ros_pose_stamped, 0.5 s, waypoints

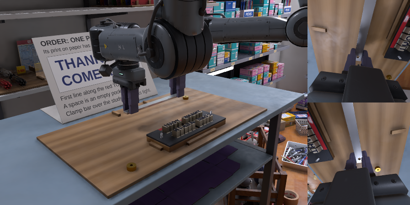R 363 -115 877, 1 0 -100, 100 -3 1, 18. L 369 85 876, 0 0 -100, -100 3 0, 18. Base. Camera -245 574 1177, 68 -65 -34, -70 -72 -3
right_pose: {position: {x: 0.3629, y: -0.1150, z: 0.8767}, orientation: {x: 0.717, y: 0.697, z: 0.002, w: 0.003}}
right_gripper: {position: 0.0183}
left_pose: {position: {x: 0.3690, y: 0.0848, z: 0.8763}, orientation: {x: 0.696, y: -0.718, z: 0.001, w: 0.001}}
left_gripper: {position: 0.0183}
base: {forward: 0.0000, left: 0.0000, turn_left: 0.000}

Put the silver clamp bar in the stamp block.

right_pose: {position: {x: 0.2504, y: -0.1107, z: 0.8731}, orientation: {x: 0.718, y: 0.696, z: 0.000, w: 0.000}}
right_gripper: {position: 0.0003}
left_pose: {position: {x: 0.2563, y: 0.0869, z: 0.8725}, orientation: {x: 0.700, y: -0.715, z: 0.000, w: 0.001}}
left_gripper: {position: 0.0002}
base: {forward: -0.0002, left: 0.0003, turn_left: 0.000}
